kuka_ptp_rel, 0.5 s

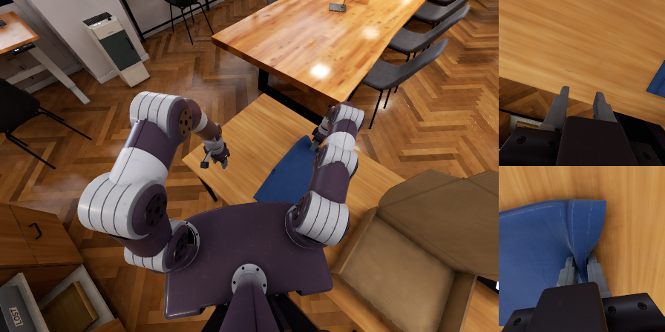R joints 32 89 -11 59 4 53 -76, 484 -442 16, -12 14 -98, 64 -74 -19, 20. L joints -20 17 52 84 1 27 -22, 398 67 131, -1 0 -100, -65 -76 1, 41. Torso joints 785. Base. Camera 6 -11 841, 45 -6 -89, -14 -99 0

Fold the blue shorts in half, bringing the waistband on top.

R: PTP_REL {A1 -0.17, A2 -1.29, A3 0.55, A4 2.08, A5 0.25, A6 -1.13, A7 -0.12}
R: GRIP(5.4)
L: PTP_REL {A1 -0.03, A2 0.07, A3 -0.04, A4 -0.07, A5 -0.02, A6 0.06, A7 0.04}
